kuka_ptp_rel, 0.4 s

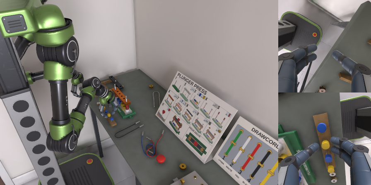R joints -47 -26 133 -31 -82 -130, 291 -76 826, 0 0 -100, -99 10 0, 24, tips 0 -21 145, 12 20 146, -12 20 146. L joints -1 -51 141 -20 -54 -148, 217 248 810, 0 0 -100, 91 41 0, 33, tips 0 26 146, 12 -25 146, -12 -25 146. Torso joints 594. Base. Camera -43 -1072 1679, 39 72 -57, 87 -50 -4

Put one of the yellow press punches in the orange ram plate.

R: GRIP(25.6)
R: SET_thumb({thumb_x 0.0, thumb_y -6.7, thumb_z 2.6})
R: SET_index({index_x 0.0, index_y 3.8, index_z 2.3})
R: SET_middle({middle_x 0.0, middle_y 4.9, middle_z 2.5})
L: GRIP(32.9)
